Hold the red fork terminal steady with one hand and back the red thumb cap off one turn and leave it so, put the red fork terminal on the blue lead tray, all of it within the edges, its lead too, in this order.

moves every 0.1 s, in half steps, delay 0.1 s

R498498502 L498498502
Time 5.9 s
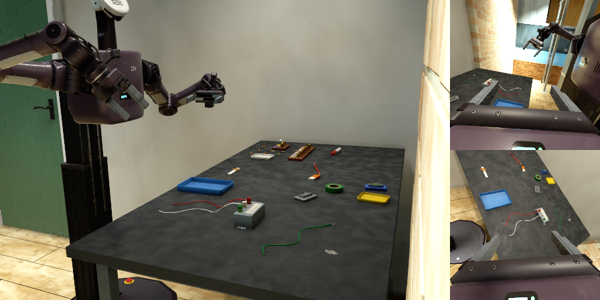C513 R435541544563575519562465429110e319506549 L476545663472507404404497528110e430559765

B500501496
B501503487
L498500502 B502507474
B504510461
B505513450
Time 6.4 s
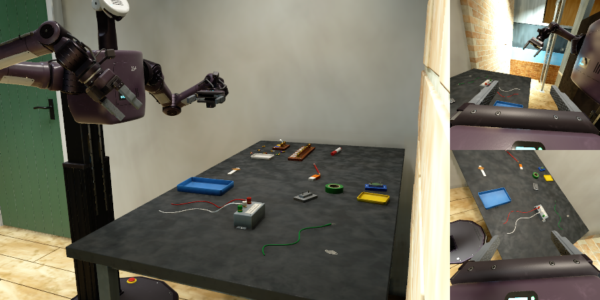C513 R428541542565575514556466425110e313506555 L478545658464507407407497535110e439559763

B506515442
B506517435
B507518429
B507518427
B507518427
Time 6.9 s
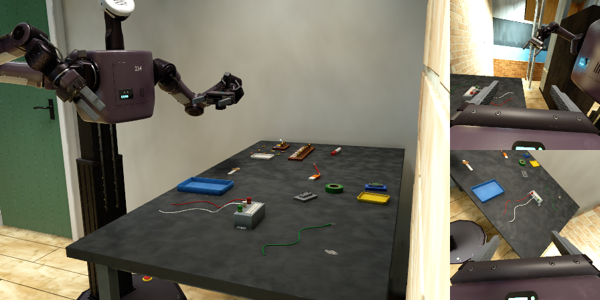C513 R404541540566575497536465413110e296506582 L482545639442507419419497558110e471559751

B507518429
B507517433
B506515440
B505513449
B504510460
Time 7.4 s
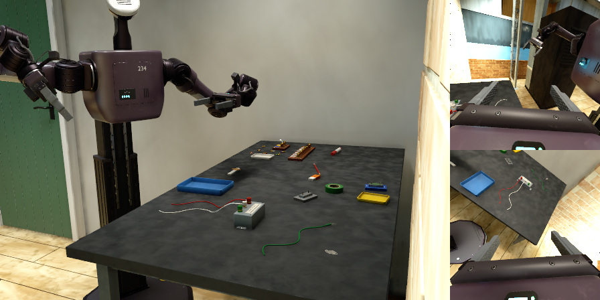C513 R381541543563575481514465407110e286506611 L481545621424507435435496576110e497559732

B502507471
B501504484
hold
hold
hold
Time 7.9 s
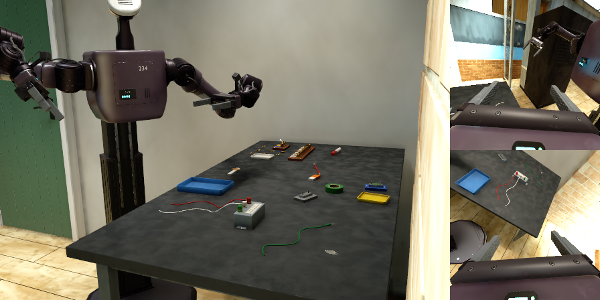C513 R376541545562575478508465407110e285506618 L480545617420507440440496580110e503559726

hold
hold
R516506504500502498460 L520502490498492500460
R536516504502504498460 L544504476498482498460
R556524505504506498460 L570508463498474496460
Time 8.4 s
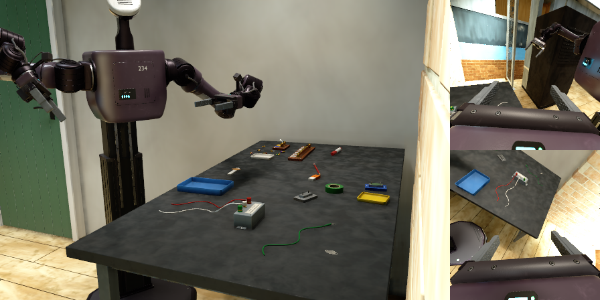C513 R380543545563575477507466406110e285507615 L485546614425507435434497575110e502559726

R570530505504506496500 L591510451496466496500
R576534505504508494460 L597512447496464496460
R574534507504508494460 L597514449496462496460
R572532507504508496460 L597516451498462496460
R574532507504508496461 L597520453500464498461
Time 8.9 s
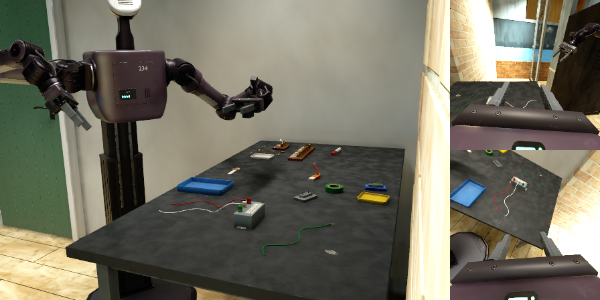C513 R400553546564573476499471404048e290510598 L511550600450507414413502550050e504561723

R576534507504508494500 L598522455504464500500
R574534505504508494500 L598526455506464502500e506514470
R574532505504508494500 L596532457506464502500
R574532507504508496500 L592538457508466502500
R574534507504508496500 L586544455512466504500
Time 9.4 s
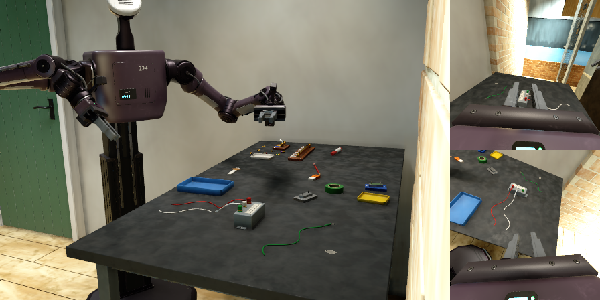C513 R422562547565571475490475404024e303520577 L538558587480512403402499520025e507563715

R574534507504508494500 L583550451514468508500
R572532507504508494500e565534451 L575556449518470508500
R572534505504508496500 L565562445522472508500
R574532505504508496500 L549568441528474510500e517506422
R574532505506508494500 L533572436532478512500
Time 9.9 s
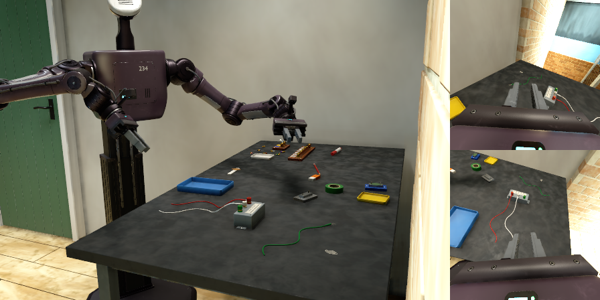C513 R441571548566570473483480404024e318528566 L557573573503527404401491494025e511563703

R572532505504508494500 L513574430534486512500
R572534507504508494500 L493572428538490512500
R572534507504506494500 L469564428544496512500
R572532505504506494500 L449556431546502510500
R572532505504508496500 L433544437548508507500
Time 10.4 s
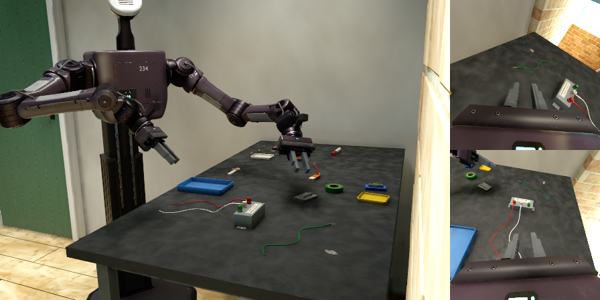C513 R465582549568568472474486404024e342540559 L555595551505564423403484480025e515558671

R572532505504508496500 L421534445550514505500
R572532507504508494500 L414518457550518501500
R570532505504508494500 L412506471548520499500
R562528505504506494500 L422494485544520496500
R554524505504506494500 L434488493538518494500e437414397
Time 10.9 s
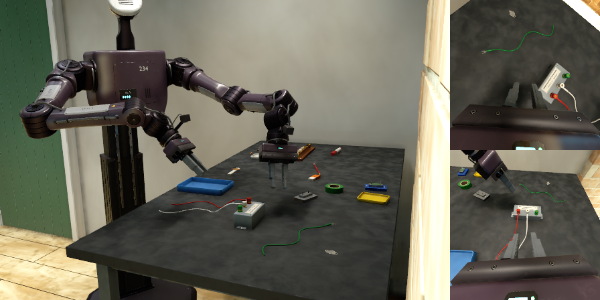C513 R485592550568567470467492406024e360547560 L534600540495591459401490490025e507538637

R548526503504508496500 L440486501534516492500e427412411
R552534501504508494500 L434488511538520492500e429416427
R552540497504510492500 L434484517540522490500e440450453
R540538494506510494500 L436490523536520492500e462486474
R528530494504508494500 L456488520526514494500e474502486
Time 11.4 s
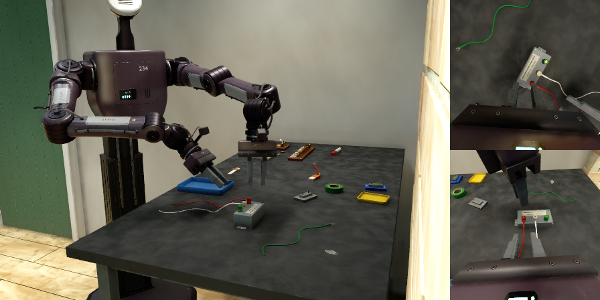C513 R499602549569565467459498409024e373552564 L518597541499600493400499507025e491523622

R514518498502504496500 L476492514516506496500e484506492
hold
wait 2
R498498500
hold
hold
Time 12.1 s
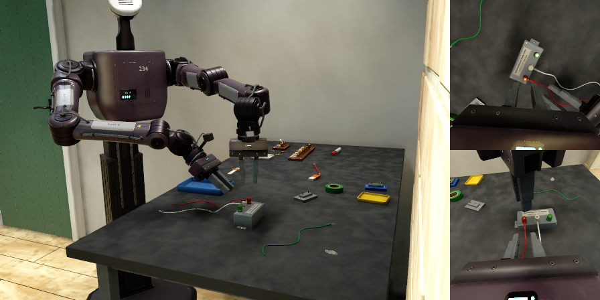C513 R501604549569564467457500410024e375553565 L515596541500600500400500510025e489523621

R496496502
hold
hold
R500500500500500500496 L496500508500500500494
R506506498 L496508508
R514512496 L496520508e500528504
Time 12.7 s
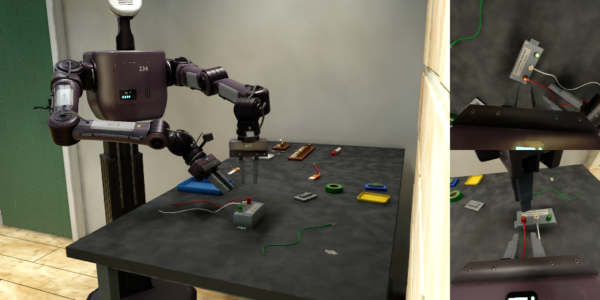C513 R501605548569564467457500410024e375553565 L515597542500600501400500510025e489524621

R524522490 L496532508e502544508
R530528488 L496540510e498548508
R526524490 L498536510e498540508
R518514494 L498524510e498528506
R506506498 L496510508
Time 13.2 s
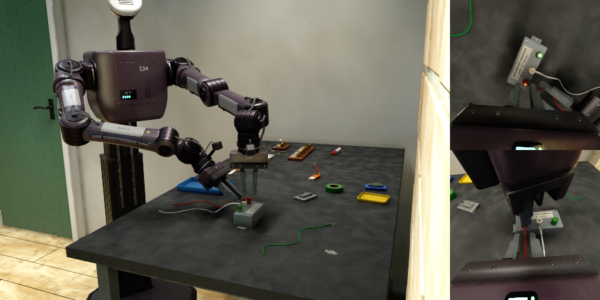C513 R508611545569564467457500410020e383554568 L515606542500600501400500510019e489535623

L494500506
hold
R498498502500498500480
hold
R498498500
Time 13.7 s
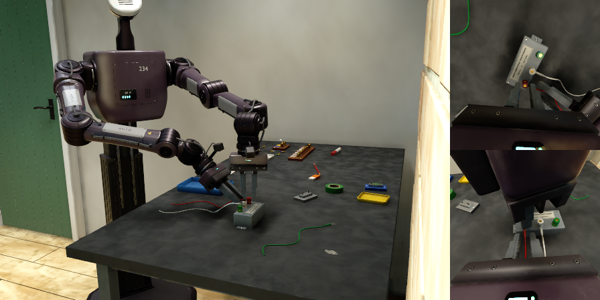C513 R508611546569564468458500409014e383554568 L515607542500600500400500510019e489535623

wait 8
R498498504
hold
hold
L496502508
L496508508e496514502
L496510508e496518504
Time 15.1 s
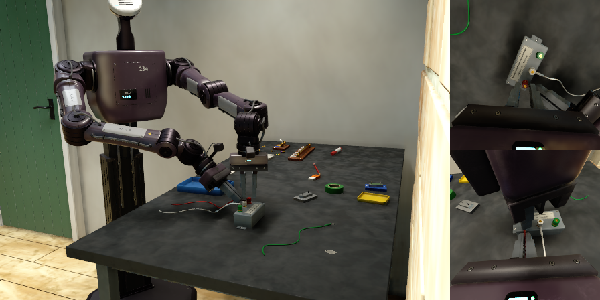C513 R508611545569564467458500409002e383554568 L515608542500600501400500510019e489537623

L494508506e494514502
Le496504500
hold
L496498508
L496498508498500500481
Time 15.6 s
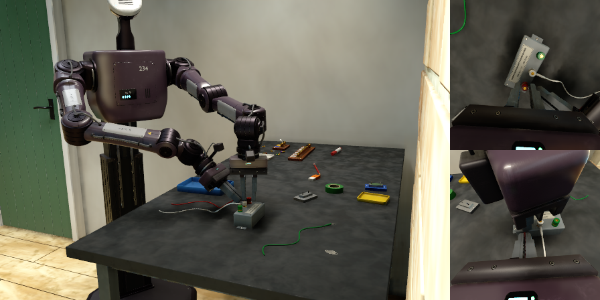C513 R508611545569564467458500409002e383554568 L515609542500600500400500510019e488539624

hold
hold
hold
hold
hold
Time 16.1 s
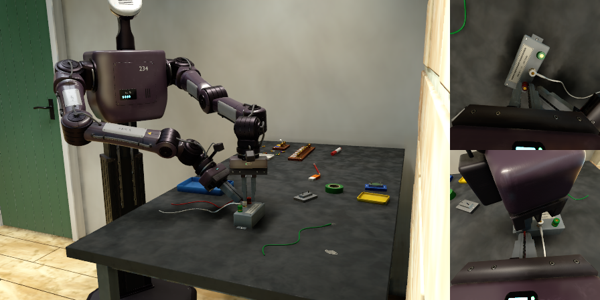C513 R508611545569564467458500409002e383554568 L515610542500600500400500510013e489540624

L496496506500480500500
L496496506500442500500
L496496506500414500500
L496496506500400500500
L496496506500394500500
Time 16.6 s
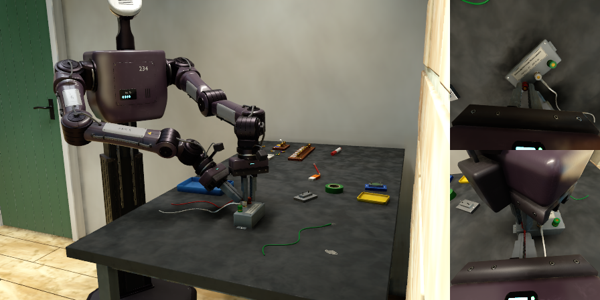C513 R508611546569564467458500409002e383554568 L515610542500600500412500452012e487545625

L496496506500392500500
L496496506500394500500
L496496506500394500500
L496496506502392500500
L496496506502392500500
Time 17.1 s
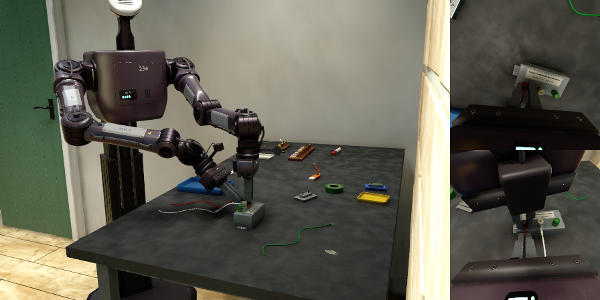C513 R508611546569564467458500409002e383554568 L515610542500600500497500400012e482553627

L496496508500394500500
R498498502 L496496508500394500500
L496496508502394500500
L496496508502394500500
L496496508502396500500e490470478
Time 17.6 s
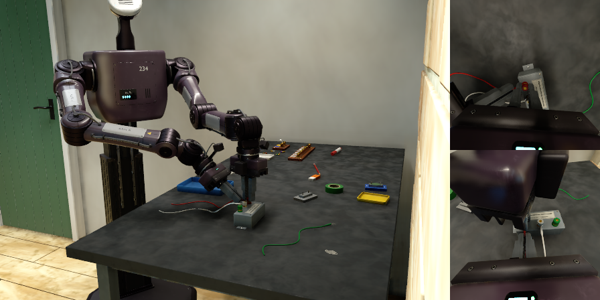C513 R508612546569564468458500409002e383554568 L515610542500600499584500446012e479555627

L496496508502404500500
L496496508502430500510
L496496508502468500506
hold
hold
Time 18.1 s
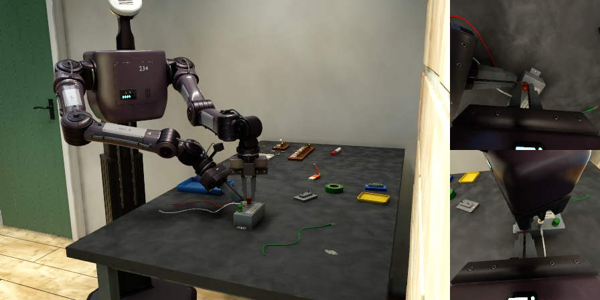C513 R508612546569564467458500409002e383554568 L515610542500600500600500496019e477552624

R498498502 L498498506500502500500
hold
L500498504500522500500
L500496504500558500500
L500498506500586500500
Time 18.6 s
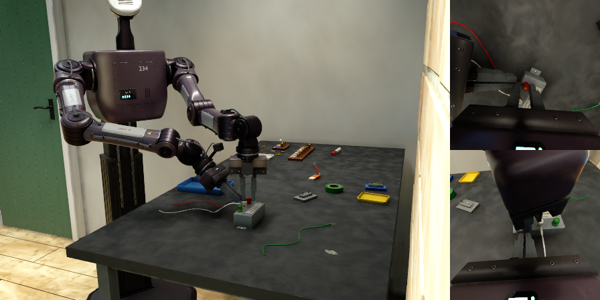C513 R508611546569564467458500409002e383554568 L515609542500600500598500482018e477552625

L498498506500602500500
L498498506500606500500
L498498504500606500500
L498498504500606500500
L498498502498608502500
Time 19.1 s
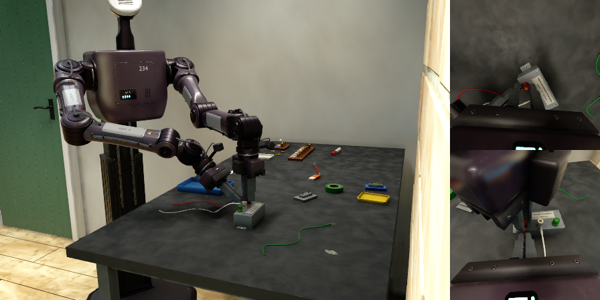C513 R508611546569564467458500409002e383554568 L515609543501600501530501405018e481554627

L498498504498606502500
L498498504500606500500
L498496504500606500500
L496496504500606500500e518462488
L496498506500608500500
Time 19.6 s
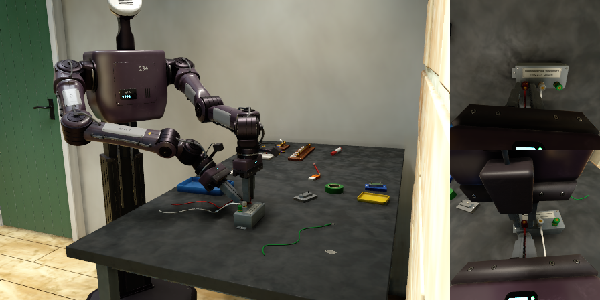C513 R508611546569564467458500409002e383554568 L515610543501600500433501426018e485548626

L498496506500608502500
L498496506500602502500
L498496506500594500500
L496498506500570500500
L496496506500532500500
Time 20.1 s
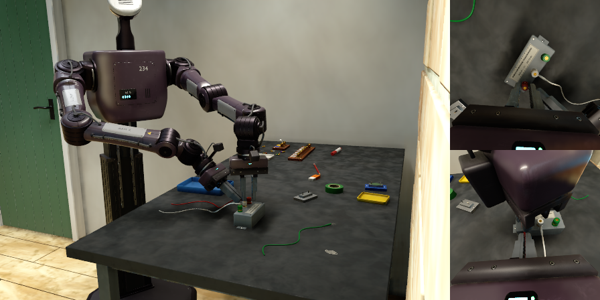C513 R508611546569564467458500409002e383554568 L515610543500600500400500502018e489539623

L496496506500508500500
hold
L496498506498498500481
hold
hold
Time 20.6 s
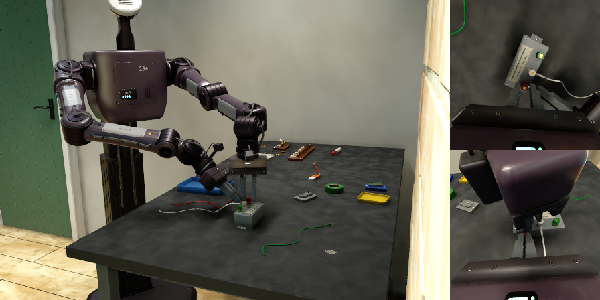C513 R508611546569564467458500409002e383554568 L515610542500600500401500510018e489538623

hold
L496496506
hold
L496496506500480500500
L496496506500442500500e494516502
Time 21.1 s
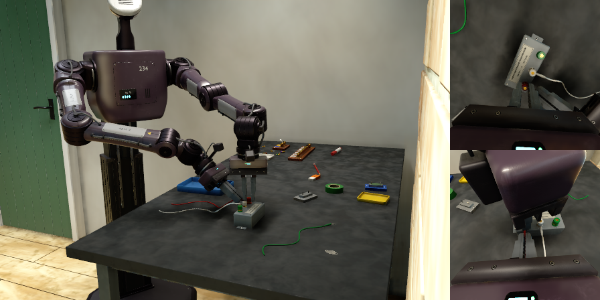C513 R508611546569564467458500409002e383554568 L515610542500600500400500508012e489538623

L496496506500412500500
L496496506500400500500
L496496506500396500500
L496496506500392500500e484530506
L496496506500392500500
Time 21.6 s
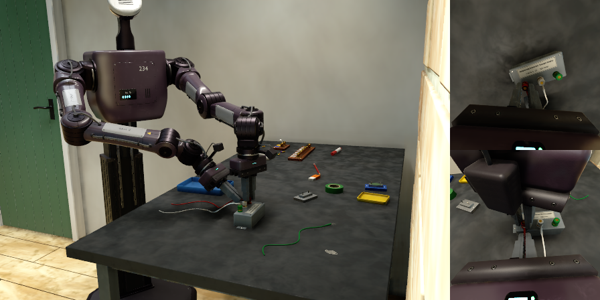C513 R508611546569564468458500409002e383554568 L515610542500600500439500421012e485548626

L496496506500394500500
L498496506500394500500
L498496506500392500500
L498496506500392500500
L498496508500394500500
